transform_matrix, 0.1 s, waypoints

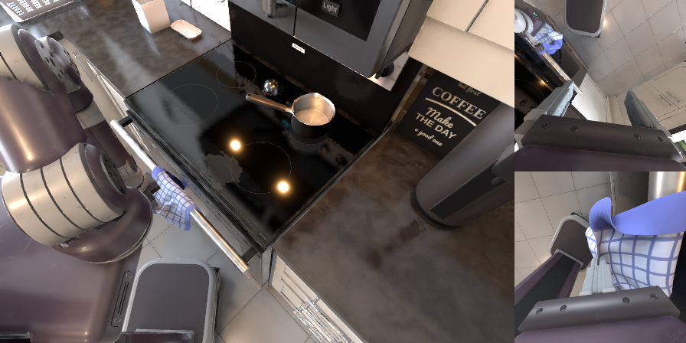R 267 -68 824, 0 0 -100, 71 -70 0, 2. L 358 228 1200, 0 0 -100, 0 100 0, 94. Camera -85 -432 1617, 52 3 -86, 2 -100 -2
right matrix: 0.700 0.714 0.001 0.267 0.714 -0.700 -0.005 -0.068 -0.002 0.004 -1.000 0.824; gripper: 0.002
left matrix: -1.000 -0.001 0.001 0.358 -0.001 1.000 -0.003 0.228 -0.001 -0.003 -1.000 1.200; gripper: 0.094

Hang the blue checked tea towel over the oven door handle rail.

right matrix: 0.702 0.712 -0.003 0.268 0.712 -0.702 0.009 -0.069 0.005 -0.009 -1.000 0.824; gripper: 0.042
left matrix: -1.000 -0.001 0.000 0.358 -0.001 1.000 0.001 0.228 0.000 0.001 -1.000 1.200
